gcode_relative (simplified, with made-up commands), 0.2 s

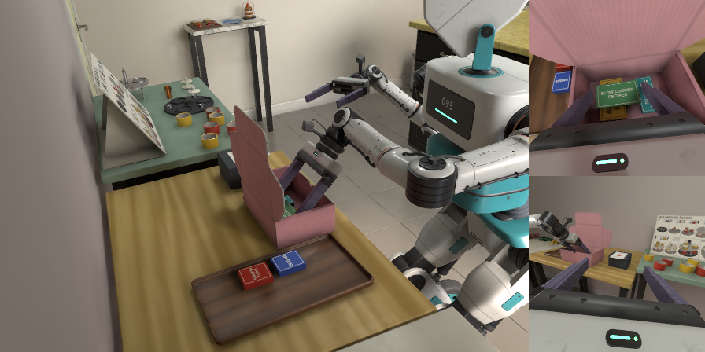R 342 -402 151, 86 50 -7, 50 -86 -9, 128. L 586 29 52, 68 13 -72, 19 -98 0, 115. Base. Camera 777 951 673, -13 -86 -49, -98 20 -8

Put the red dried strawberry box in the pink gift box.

T2 G91 G1 X-10.6 Y1.4 Z31.6
